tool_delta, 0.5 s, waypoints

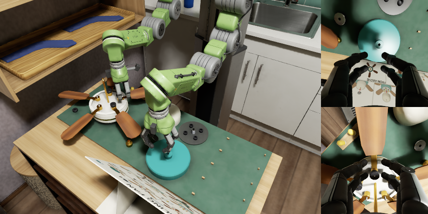R -187 677 798, 0 100 0, 30 0 -95, 31, tips 19 -23 147, 18 24 147, -18 24 147, -18 -24 147. L -19 647 496, 0 100 0, 92 0 -40, 31, tips 19 23 146, 18 -24 147, -18 -23 146, -18 24 147. Base. Camera 786, -2 69 72, 100 3 0

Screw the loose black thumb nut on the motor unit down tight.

R498491500500500437483t500510498i500489498m500489498r500510498 L500500500500500500501i500500500m500500500r500500499 B500500500
